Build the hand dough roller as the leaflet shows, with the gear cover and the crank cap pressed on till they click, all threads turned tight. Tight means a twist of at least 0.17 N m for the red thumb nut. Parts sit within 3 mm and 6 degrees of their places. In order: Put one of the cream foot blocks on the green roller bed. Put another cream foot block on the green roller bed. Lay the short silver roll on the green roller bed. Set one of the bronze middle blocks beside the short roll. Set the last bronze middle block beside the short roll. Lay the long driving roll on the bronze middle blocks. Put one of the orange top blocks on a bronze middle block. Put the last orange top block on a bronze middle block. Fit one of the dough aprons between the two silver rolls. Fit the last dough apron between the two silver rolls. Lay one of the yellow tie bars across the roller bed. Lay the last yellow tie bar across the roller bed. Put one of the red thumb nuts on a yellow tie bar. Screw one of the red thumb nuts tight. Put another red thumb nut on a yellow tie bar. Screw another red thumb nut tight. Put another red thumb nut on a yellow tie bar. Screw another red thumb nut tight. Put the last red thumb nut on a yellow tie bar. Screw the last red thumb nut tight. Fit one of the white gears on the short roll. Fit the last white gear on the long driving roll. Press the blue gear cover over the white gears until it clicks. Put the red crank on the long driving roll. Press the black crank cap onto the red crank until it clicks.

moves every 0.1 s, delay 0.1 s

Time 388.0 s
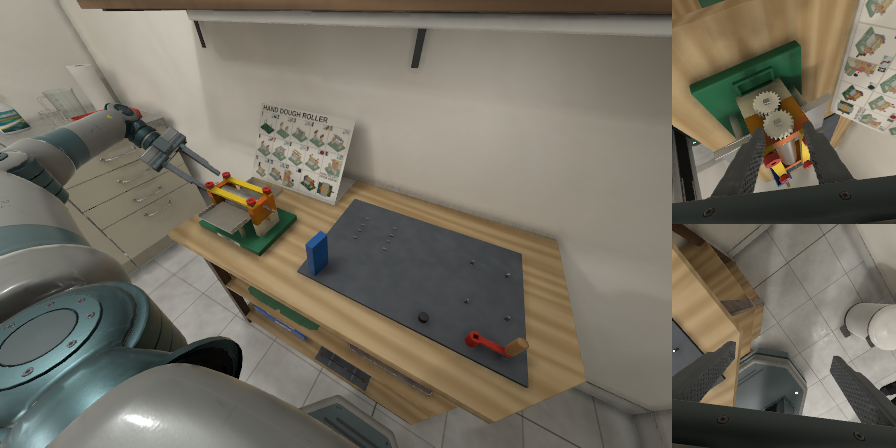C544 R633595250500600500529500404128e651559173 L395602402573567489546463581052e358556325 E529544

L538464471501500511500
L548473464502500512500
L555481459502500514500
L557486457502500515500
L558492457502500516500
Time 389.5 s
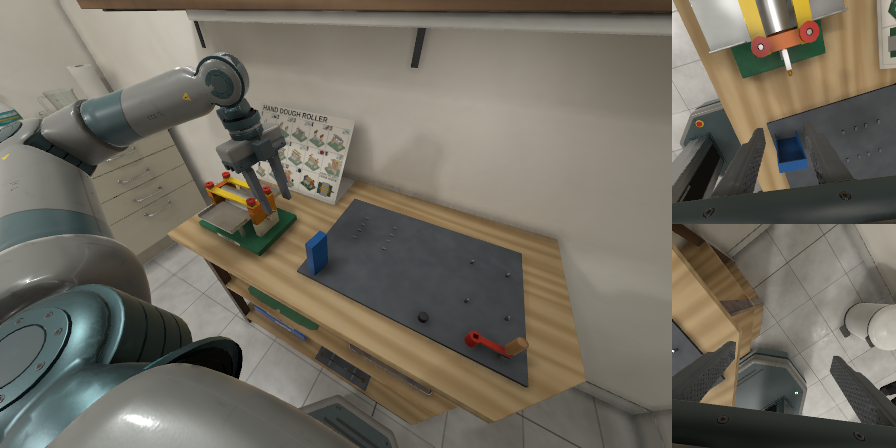C544 R633595251500600500529500404128e651558173 L460592355514599498560493580052e371548340 E529544

L550516464500500509500e568487543
L538512472500500506500e556490531
L526508481500500503500
L513504489500500501500
hold
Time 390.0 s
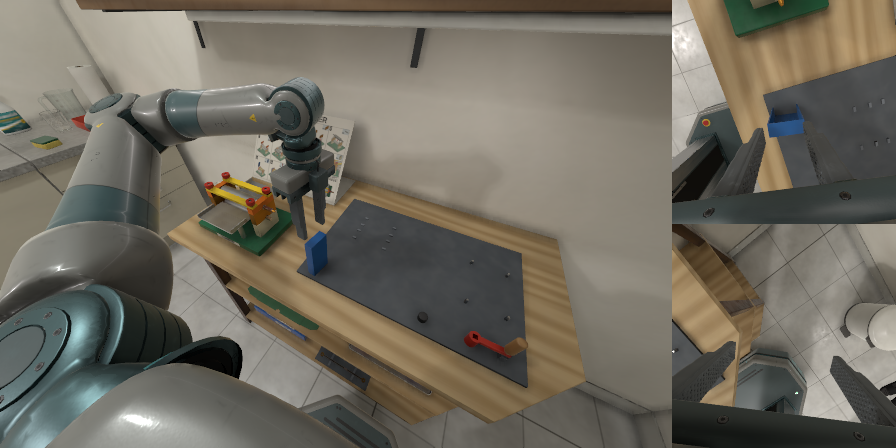C544 R633596250500600500529500404128e650558173 L480598342500600500561500580052e397544357 E529544

hold
hold
hold
hold
L498499500
L497500500
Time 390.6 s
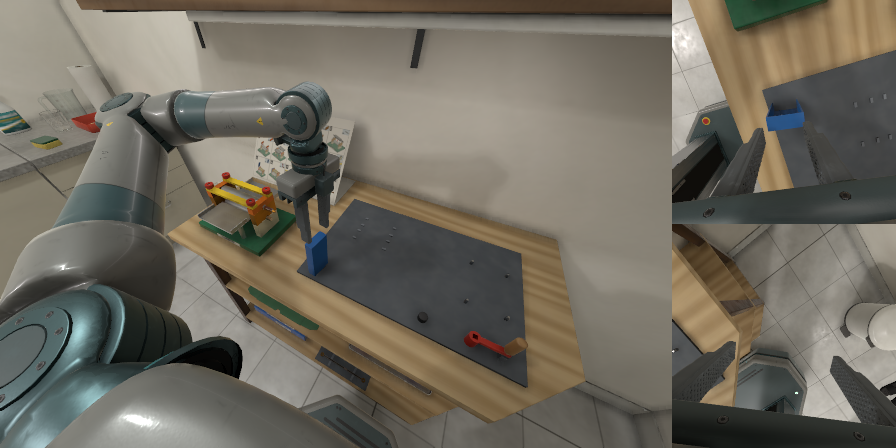C544 R633596250500600500529500404128e650558173 L481599341500600500560500580052e399544358 E529544

hold
hold
hold
L500506500500500500528
L501514501
L502523501500501500500
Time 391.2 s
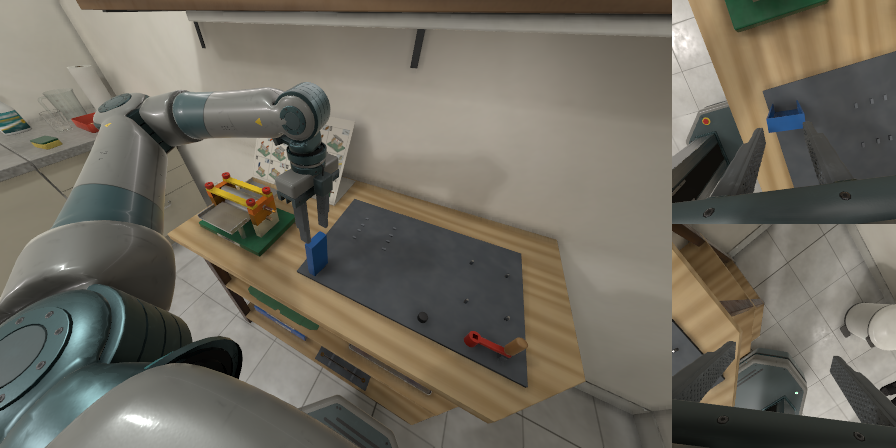C544 R633596250500600500529500404128e650558173 L481600341500600500560500580054e399544358 E529544

L502528501
L501527500
L499523500
L499519499
L499515499
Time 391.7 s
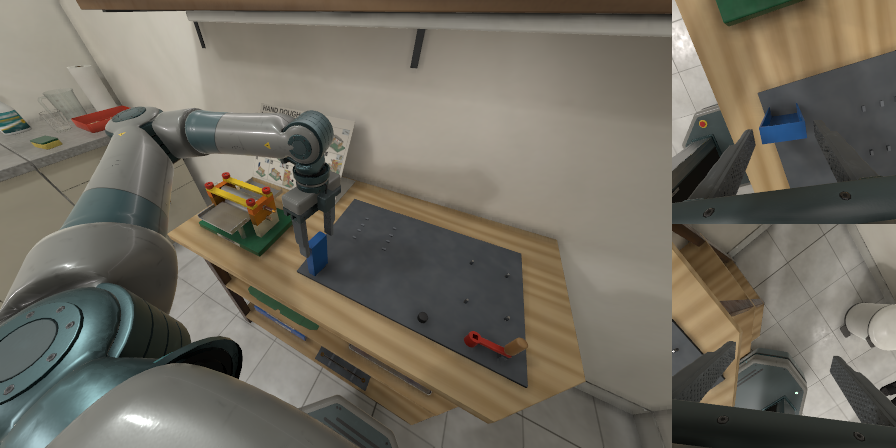C544 R633596250500600500529500404128e650558173 L482610341500600500561500579080e399550359 E529544

L499510499
hold
hold
hold
L499499499500500500460
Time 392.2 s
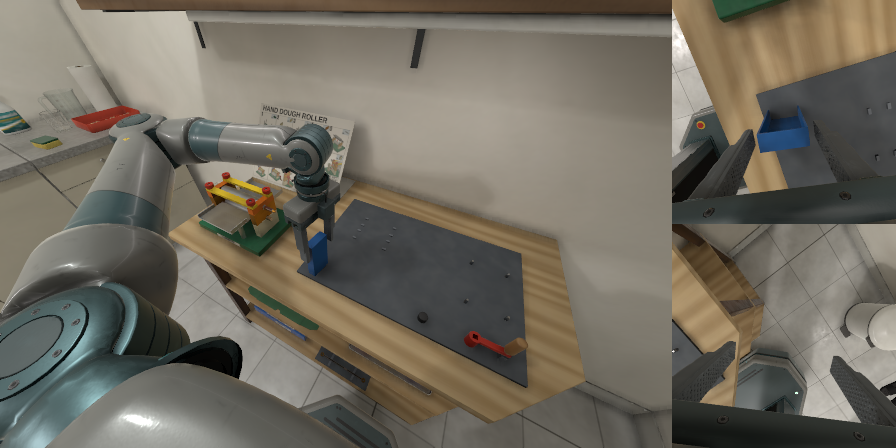C544 R633596250500600500529500404128e650558173 L482615341500600500561500579080e399553359 E529544

L499499500500500500460
L499499500500500500460
L500499500500500500490
L499497499500500500490
L499488499500500500490
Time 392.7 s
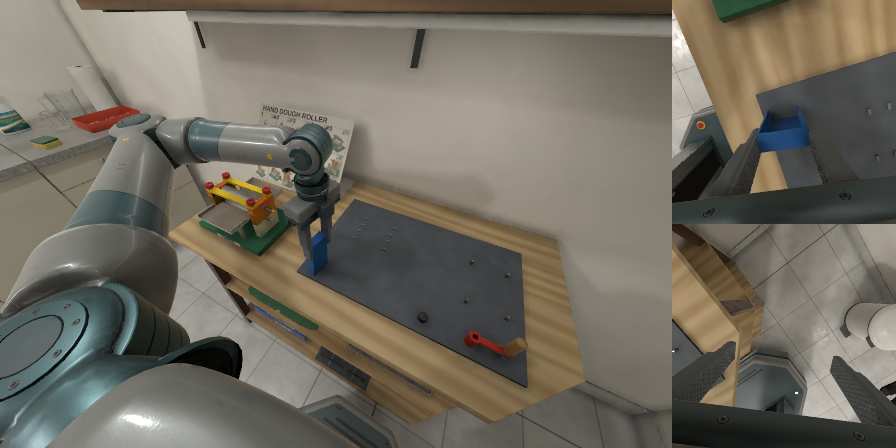C544 R633596250500600500529500404128e650558173 L482615341500600500561500579057e399553359 E529544

L495478499
L484472498
L469473496
L450479494e448491471
L435484493
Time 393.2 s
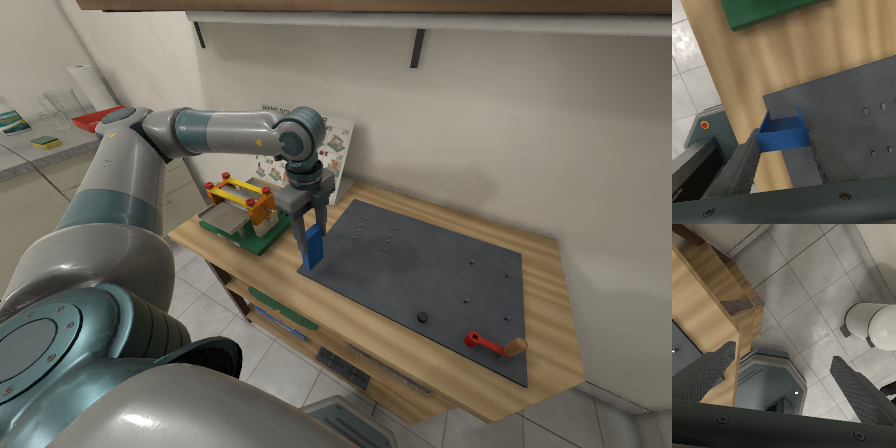C544 R633596250500600500529500404128e650558172 L477607341500600500561500579057e394549356 E529544

L426487492500503500500
L423488492500508500500
L423489496500519501500
L425490500500529501500
L429492505500537501500
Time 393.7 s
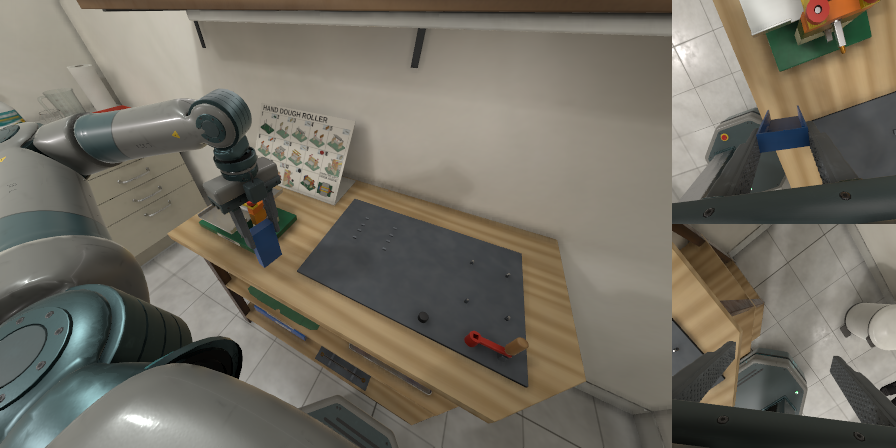C544 R633595250500600500529500404128e651558173 L447600338501600500568499573057e364550333 E529544

L434494510500541501500
L439495514500544501500
L444496517501545501500
Re499500501 L447497519501545501500e483510464
L450498523501545501500
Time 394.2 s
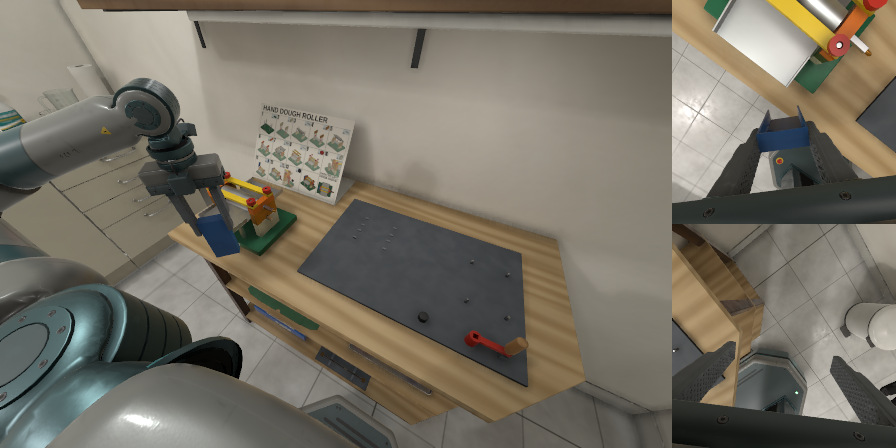C544 R633595251500600500529500404128e651558173 L419598343501600499598499521057e346555307 E529544

L451499525501546501500
L453500528501547501500
L454500529501549501500
L455500532501549501500e500504497
L457501536501550501500
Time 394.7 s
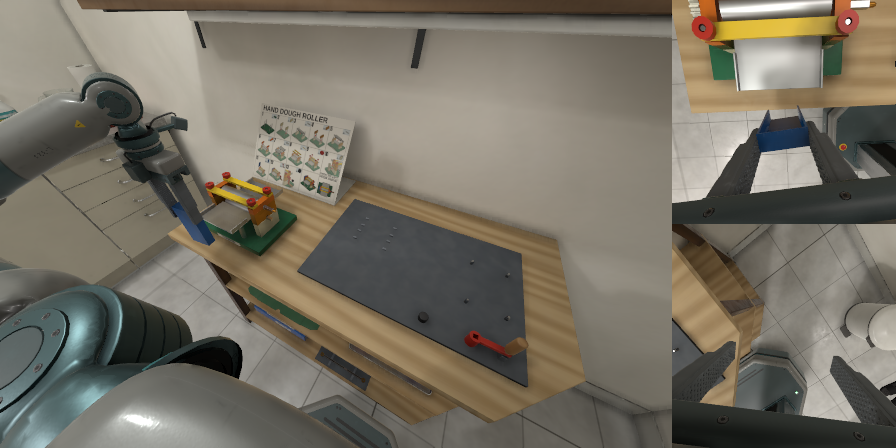C544 R633595251500600500529500404128e651558173 L399598354501600499589499454057e342558297 E529544

L459502541501551501500
L463503547501552501500
L468504553501553501500
L482505562501554501500
L497506568501555501500
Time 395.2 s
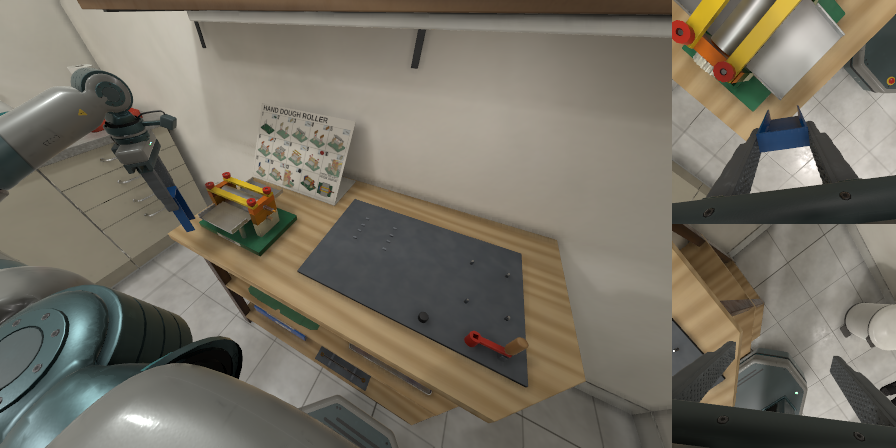C544 R633595251500600500529500404128e651558173 L382599372501600499532499405057e344557301 E529544

L513508571501551501500
L523510569501546501500
L524510557502535501500
L519510541502524501500
L511507523502513501500
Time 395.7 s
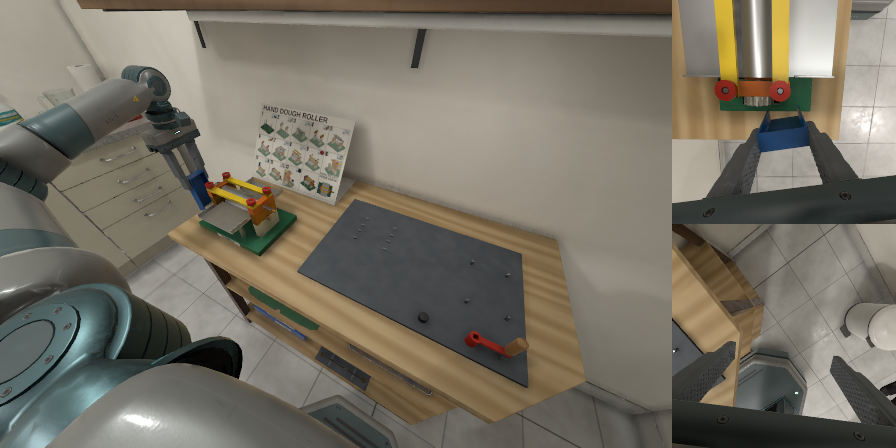C544 R633596251500600500529500404128e651558173 L385603400501600498461499408057e356553323 E529544

L506503510
L502500503
hold
hold
hold
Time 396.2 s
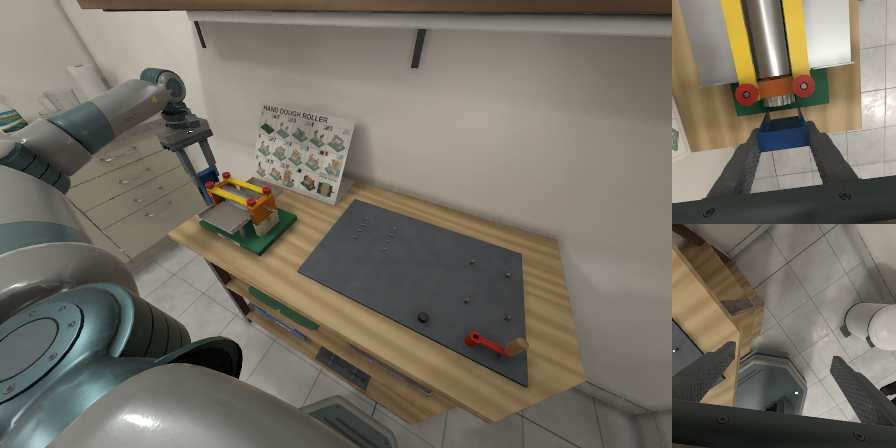C544 R633595250500600500529500404128e651558173 L388605406500600500451500413057e359553328 E529544

hold
L501499499
L502498499
hold
hold
hold
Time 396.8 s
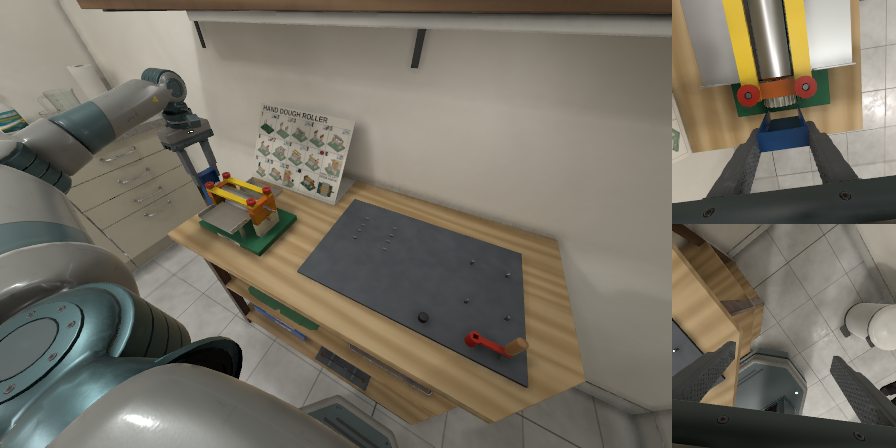C544 R633595250500600500529500404128e651558173 L389605406500600500451500413057e360553328 E529544

L500498498499500498500
L500497498498500496500
L501496498496500491500
L503495498493500487500
L504494497491500483500
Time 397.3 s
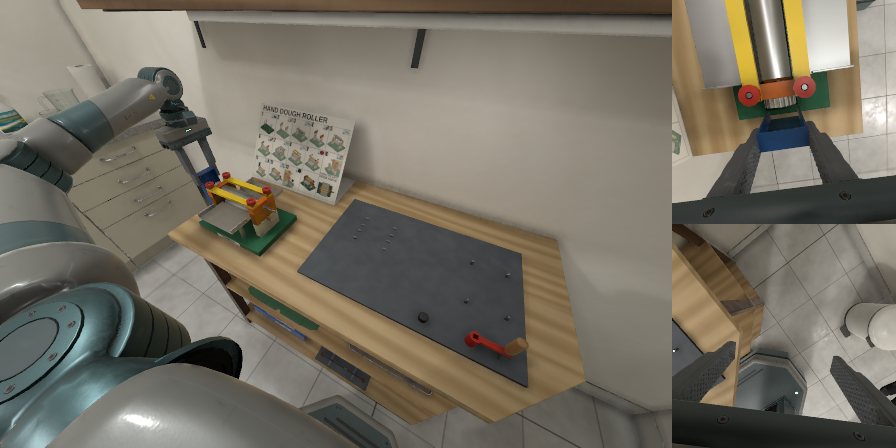C544 R633595251500600500529500404128e651558173 L389604406506600497451500413057e360553328 E529544

L504493496490500482500e510496510
L503493496492500485500
L502494497495500490500
L501496498497500494500
L502496498498500496500
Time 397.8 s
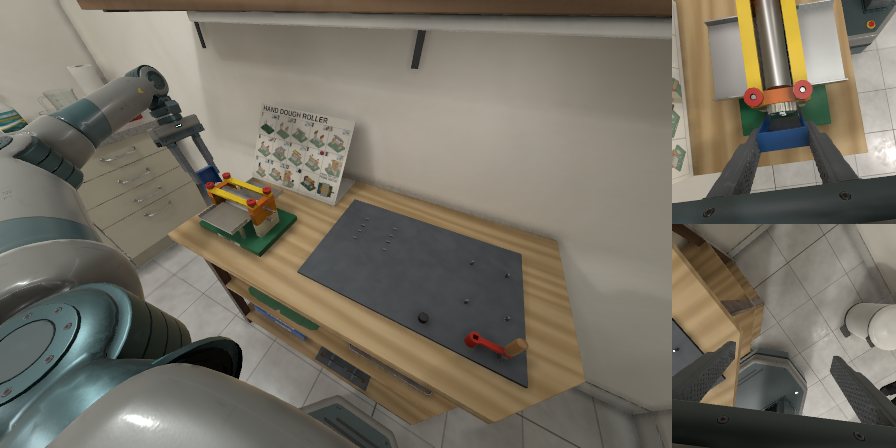C544 R633596250500600500529500404128e651558172 L390603405527595485451500413057e363553332 E529544

hold
L503497497
hold
hold
L505498495498500494500
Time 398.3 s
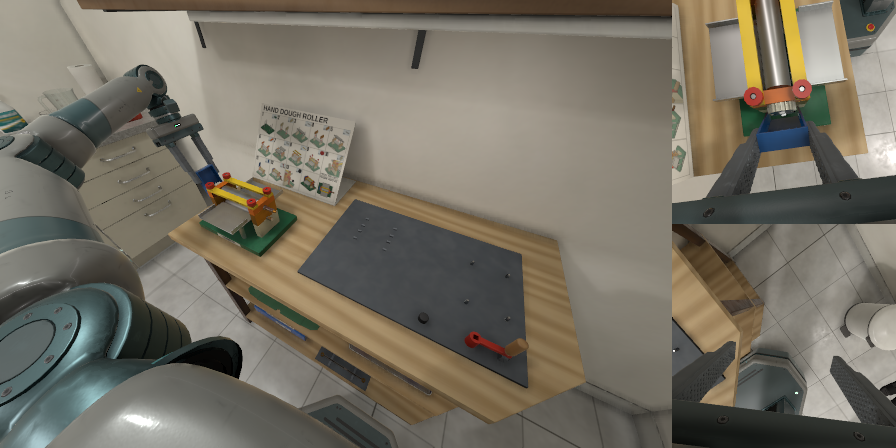C544 R633596250500600500529500404128e651558172 L390602405528595485451501413057e363553332 E529544

L508499493497500490500
L511500491496500487500
L512501491496500487500
L512502491496500487500
L512502492496500487500
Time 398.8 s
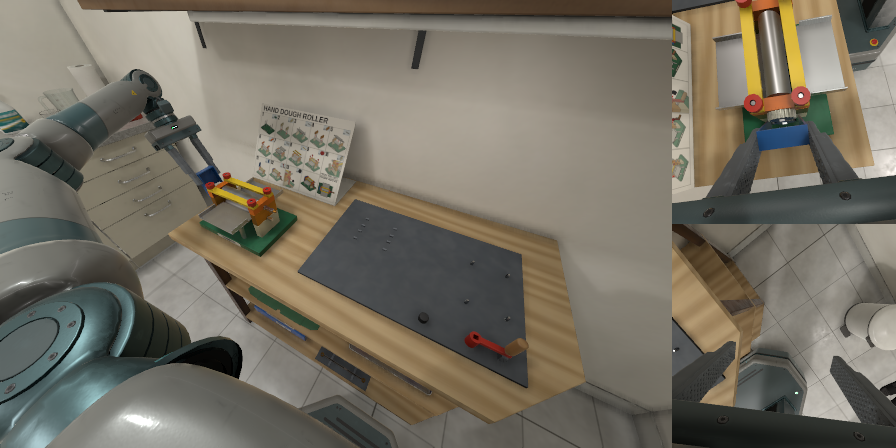C544 R633596250500600500529500404128e651558172 L392603404539590482451504413058e363553331 E529544

L510503493
L507503495
L505504496
L505504496
L503503496
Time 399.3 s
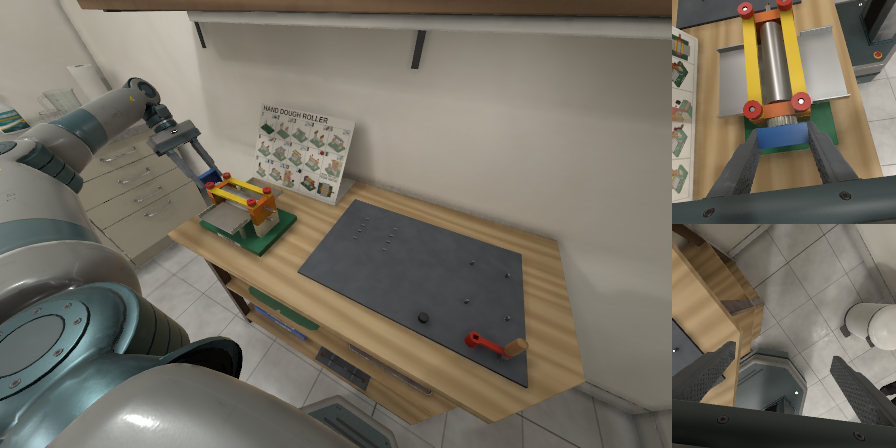C544 R633596250500600500529500404128e651558172 L394605402546587480452506413058e362554331 E529544

L502502495
L500500495
L500500494498500500500
L502500496498500503500
L505500497499500506500
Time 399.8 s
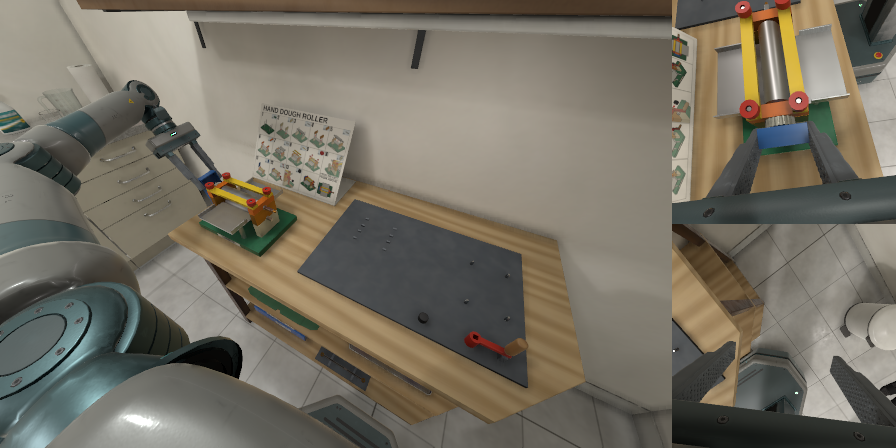C544 R633596250500600500529500404128e651558172 L393606401546586480452506413057e361555330 E529544

L507500498500500508500
L508500497501500508500
L508501497502500508500
L508501497502500507500
L507501497502501505500
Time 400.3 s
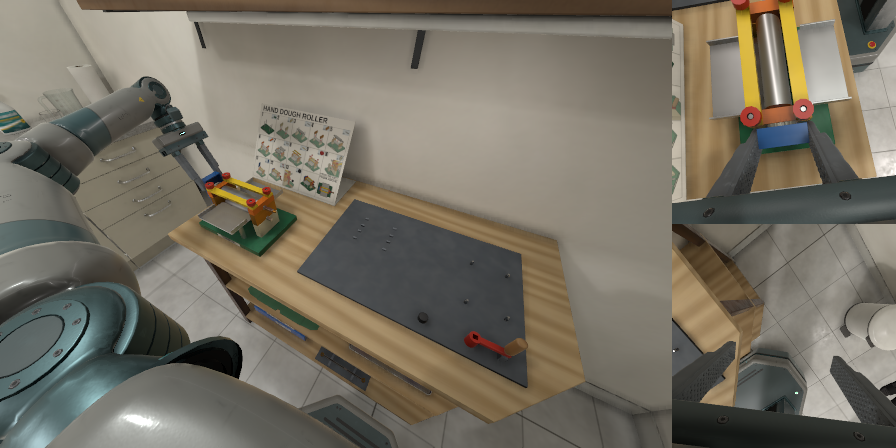C544 R633596250500600500529500404128e651558173 L396606401535592481451501413057e361554330 E529544

L506501498
L506501498
L505501498
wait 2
L505504498
L505507498
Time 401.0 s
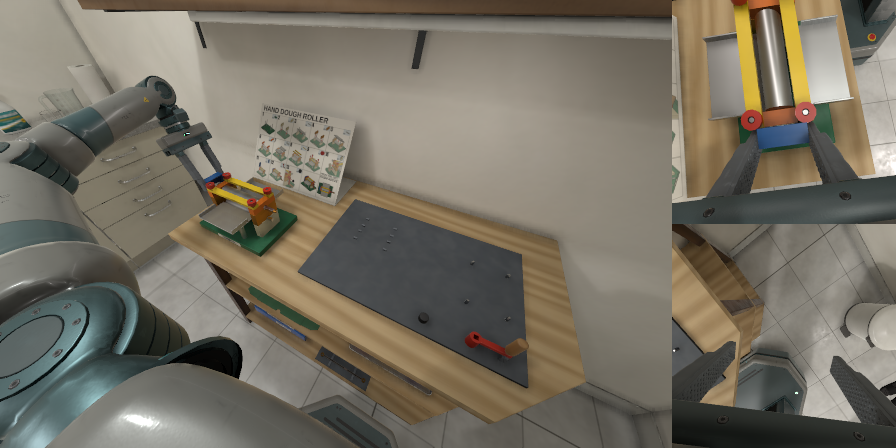C544 R633596251500600500529500404128e651558173 L397607401531593483451500413057e361554330 E529544

L505510497
L506510497
L505508497
hold
hold
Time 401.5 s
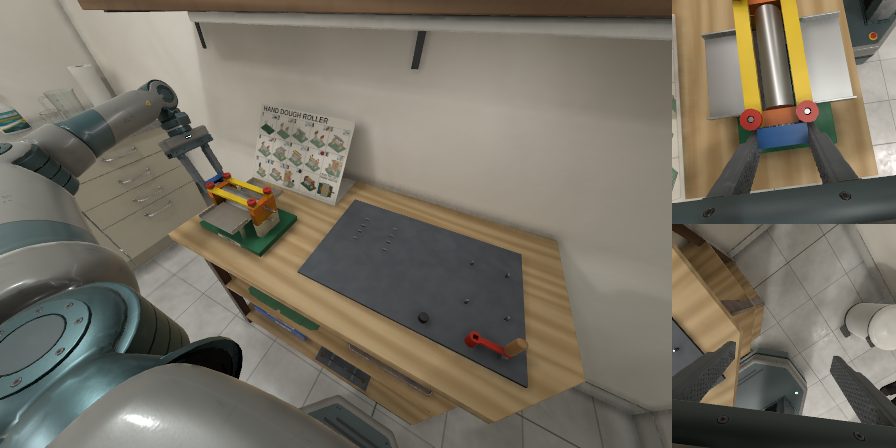C544 R633596251500600500529500404128e651558173 L397609402531593483451500413057e361555330 E529544

hold
L505504497
L505500497
L505497497
L505495497
L505494497
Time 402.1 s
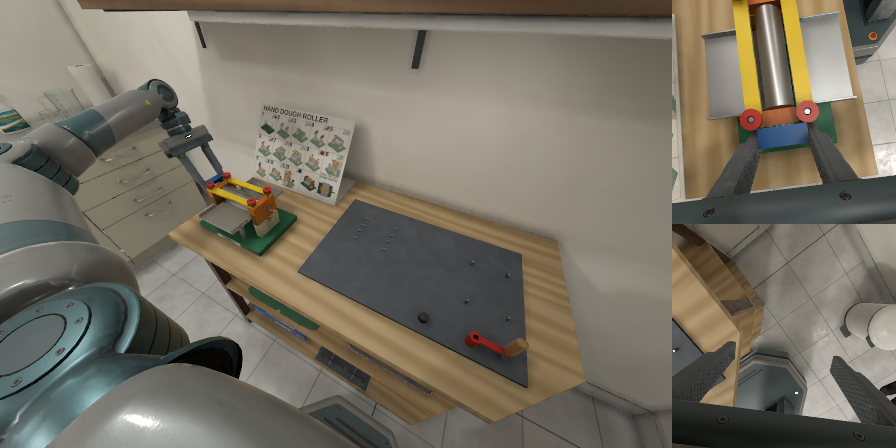C544 R633596251500600500529500404128e651558173 L397609401531594483451500413057e361555330 E529544

hold
hold
hold
hold
L503495498498500495500
L500494499498500491500
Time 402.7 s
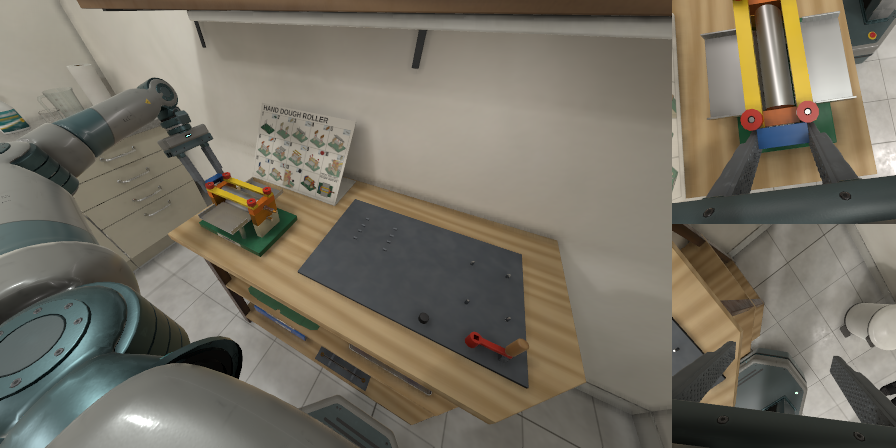C544 R633596250500600500529500404128e651558172 L397608401530594483451500413057e361554329 E529544

L498494500497500488500
L495496500497500488500
L494497501497500487500
L495497501497500488500
L497498500
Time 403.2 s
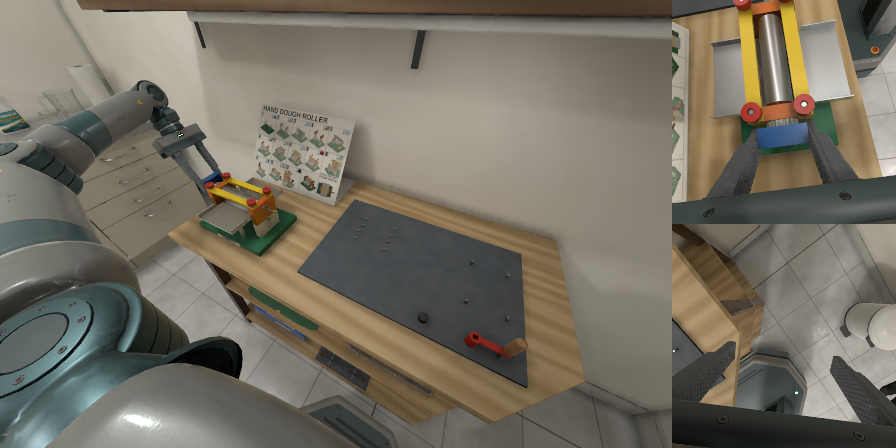C544 R633596250500600500529500404128e651558172 L395607402543588480451503413057e362555331 E529544

L500501499499499495500
L502503498
L502504498
L501503497499500499500
L500501496
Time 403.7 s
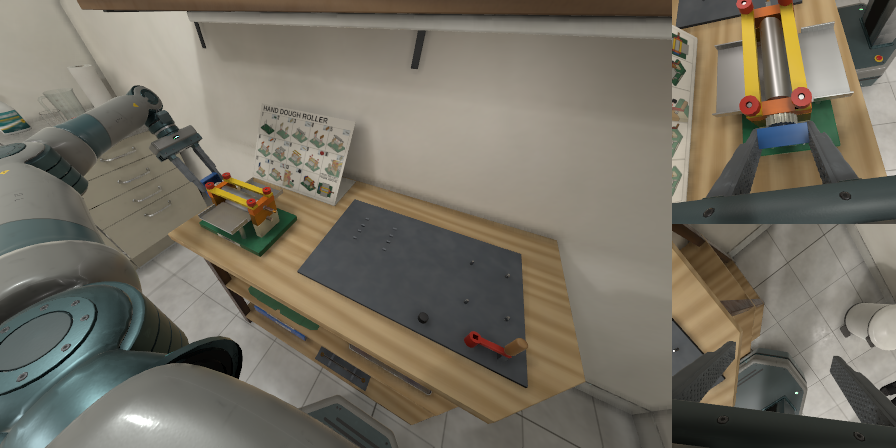C544 R633596250500600500529500404128e651558172 L394608403548585479452506412057e363556332 E529544

L499500495
L498499495499500500500
L500500496499500503500
L502500498499500507500
L504500498500500509500
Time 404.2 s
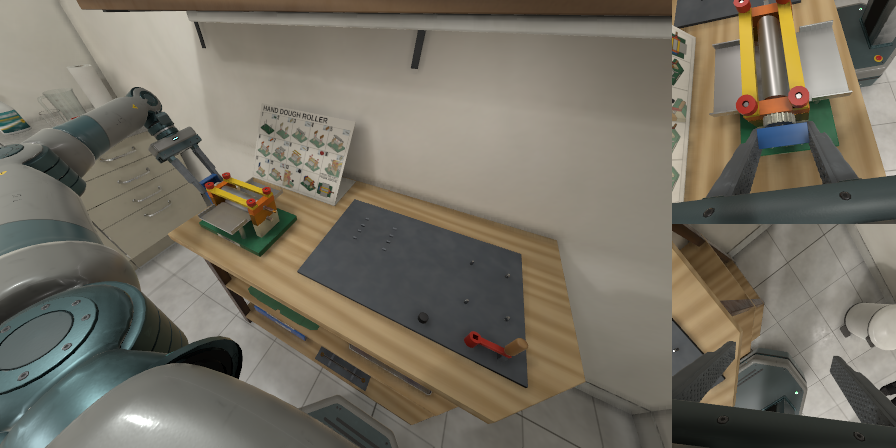C544 R633596250500600500529500404128e651558172 L393609402548585479452505412057e362556331 E529544

L505500497501500509500
L505501496502500509500
L505502496502500509500
L505503497
L504504498500500504500
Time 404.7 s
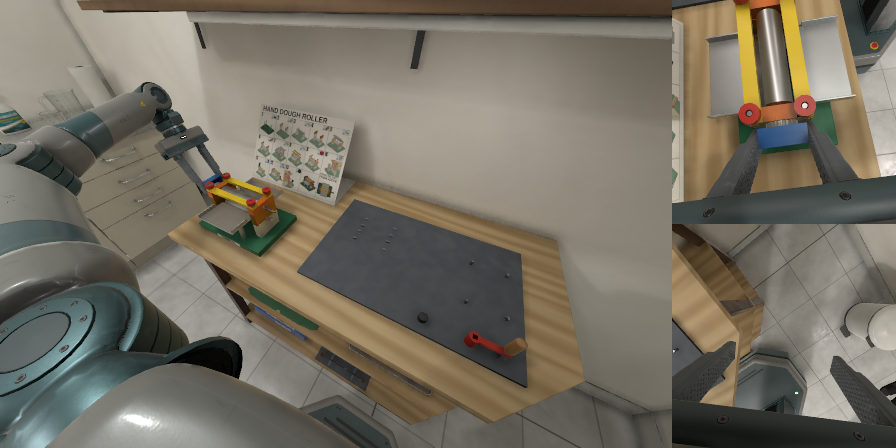C544 R633596250500600500529500404128e651558173 L396609402536591481452501413057e361555330 E529544

L502505499
hold
hold
L499499499500500499500
L498495499499500497500
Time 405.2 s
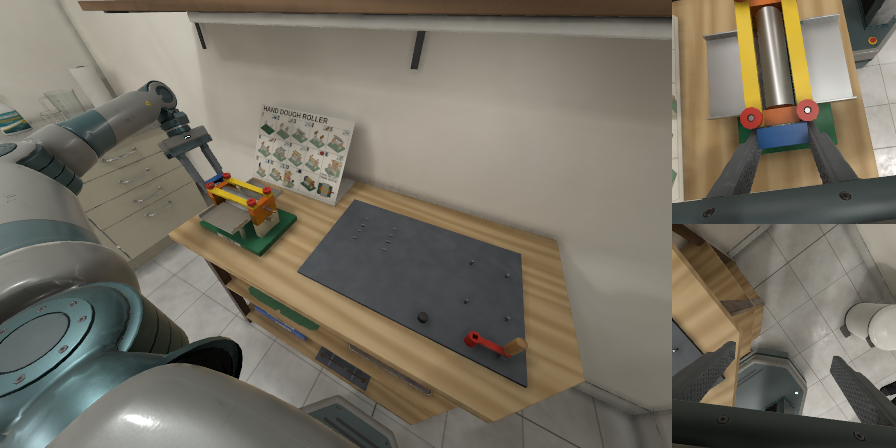C544 R633596251500600500529500404128e651558173 L397609402533593482451500413057e361555331 E529544

L496493500499500494500
L494492501499500491500
L493493502499500489500
L493495501499500489500
L495499501499500492500
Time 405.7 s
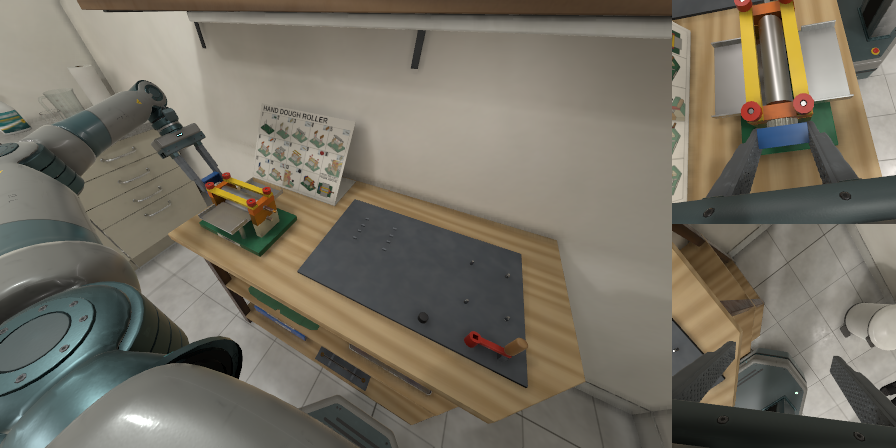C544 R633596251500600500529500404128e651558173 L395607402543588480452504413057e362555331 E529544

L498502500
L500503499
L501502498
L499501498
L498500497
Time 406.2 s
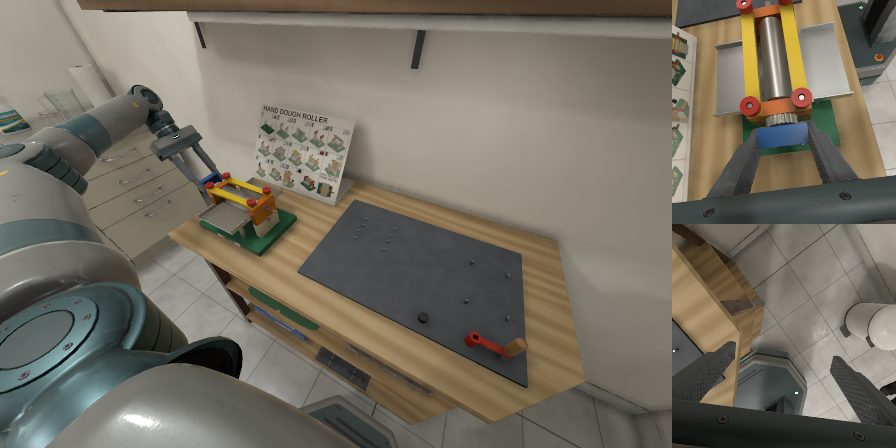C544 R633596250500600500529500404128e651558172 L394608403548585479452506413057e362556332 E529544

L496500497500500501500
L496499497500500502500
L499499498499500504500
L502500498499500507500
L504500498500500509500
